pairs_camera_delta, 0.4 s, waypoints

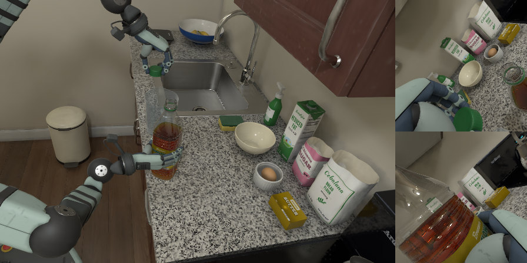R -92 36 839, 47 -57 67, 87 40 -28, 74, tips 13 -1 105, 18 89 102, 4 83 107, -11 84 103. L -114 -167 766, -13 77 62, -97 2 -23, 29, tips 12 -18 104, 17 -59 105, 3 -61 105, -10 -55 102. Camera 680, 13 -77 -62

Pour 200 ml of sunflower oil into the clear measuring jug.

R: position x=+6 y=-29 z=-22 rotation rx=-3.0 ry=+1.2 rz=-1.5 grip=-15 thumb thumb_x=+0 thumb_y=+21 thumb_z=+1 index index_x=-1 index_y=-3 index_z=+0 middle middle_x=+1 middle_y=-15 middle_z=+0 ring ring_x=+0 ring_y=-8 ring_z=+2 | L: position x=-54 y=-37 z=+69 rotation rx=-1.4 ry=+7.7 rz=+6.7 grip=-14 thumb thumb_x=+2 thumb_y=-22 thumb_z=-6 index index_x=+0 index_y=+14 index_z=-4 middle middle_x=+0 middle_y=+8 middle_z=-3 ring ring_x=+0 ring_y=+0 ring_z=+0
